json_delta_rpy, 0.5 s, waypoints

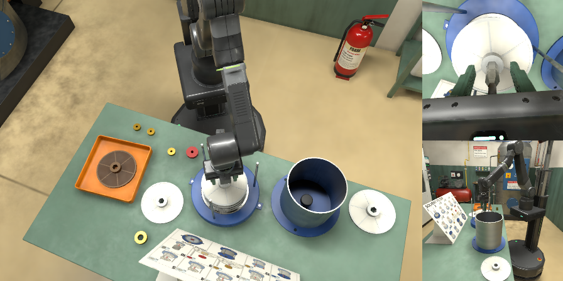R 540 -55 149, 0 0 -100, 5 100 0, 56. Base. Camera 917 -111 1170, -45 4 -89, 20 98 -6

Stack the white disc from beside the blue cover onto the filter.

{"arm": {"position": {"x": 4.1, "y": 9.1, "z": 101.6}, "rotation": {"roll": 0.0, "pitch": -0.1, "yaw": -0.5}}, "base": {"forward": 0.1, "left": -0.1, "turn_left": 0.0}}
